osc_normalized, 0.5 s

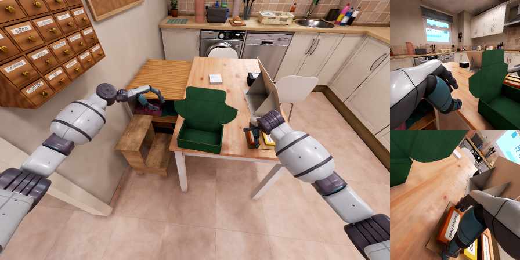R 773 -306 771, 0 -20 -98, 100 0 0, 119, tips 22 -13 152, 30 129 154, 6 130 154. L 837 255 920, 4 -64 -76, -84 39 -37, 30, tips 22 -33 153, 30 -83 155, 6 -83 154. Base. Head 4 48. Camera 202 6 1424, 67 5 -74, 7 -100 0

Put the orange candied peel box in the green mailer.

[0.000, 0.000, 0.000, 0.000, 0.000, 0.000, -0.57, -0.005, 0.023, 0.001, -0.007, -0.019, 0.000, 0.000, -0.047, 0.000, 0.000, 0.000, 0.000, 0.000, 0.000, 0.000, 0.49, 0.000, 0.000, 0.000, 0.000, 0.000, 0.000, 0.000, 0.000, 0.000, 0.000, 0.000, 0.000, 0.000, 0.000]
